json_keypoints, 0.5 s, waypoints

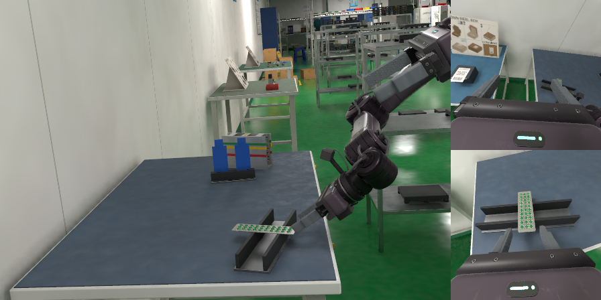R 535 7 66, 74 -29 -60, -37 -93 0, 58. L 452 318 400, 85 -18 -49, -18 -98 6, 110. Base. Camera 693 1102 502, 0 -97 -23, -100 2 -8
{"right": {"points": [445.6, 42.6, 138.1, 549.0, 43.6, 65.9, 520.3, -29.0, 65.9]}, "left": {"points": [349.1, 340.4, 458.8, 440.2, 254.6, 404.4, 463.0, 382.4, 396.4]}, "base": [0.0, 0.0, 0.000]}

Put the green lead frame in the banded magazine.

{"right": {"points": [459.8, 34.3, 123.4, 563.2, 35.4, 51.1, 534.5, -37.3, 51.2]}, "left": {"points": [349.4, 340.3, 458.7, 440.6, 254.5, 404.3, 463.4, 382.3, 396.4]}}
